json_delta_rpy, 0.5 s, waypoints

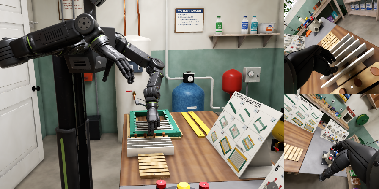R 401 -440 413, 0 0 -100, 100 0 0, 81, tips 13 -10 103, 18 89 104, 3 90 105, -11 90 102, -24 88 86. L 394 -61 86, -2 4 -100, -37 93 4, 15, tips 13 -25 104, 20 -53 106, 5 -53 105, -8 -34 55, -18 -33 50. Base. Camera 747 -1185 539, -32 92 -21, 94 33 -2

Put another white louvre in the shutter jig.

{"right": {"position": {"x": 0.0, "y": -0.3, "z": -0.1}}, "left": {"position": {"x": 27.5, "y": -95.4, "z": -33.9}, "rotation": {"roll": -9.3, "pitch": -4.1, "yaw": 0.9}, "thumb": {"thumb_x": 0.0, "thumb_y": 0.6, "thumb_z": 0.0}, "middle": {"middle_x": 0.0, "middle_y": -0.5, "middle_z": 0.1}, "little": {"little_x": 0.2, "little_y": 0.0, "little_z": 0.1}}, "base": {"forward": 0.1, "left": 0.0, "turn_left": 0.0}}
